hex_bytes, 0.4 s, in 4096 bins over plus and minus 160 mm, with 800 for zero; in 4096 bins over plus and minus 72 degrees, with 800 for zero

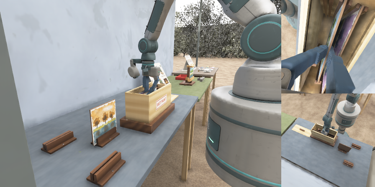R 35 228 843, -1 100 0, -88 -1 47, 3. Base. Camera 370, 0 25 97, 100 1 0

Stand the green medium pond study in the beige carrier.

7FF80980D800800800CD4800800800
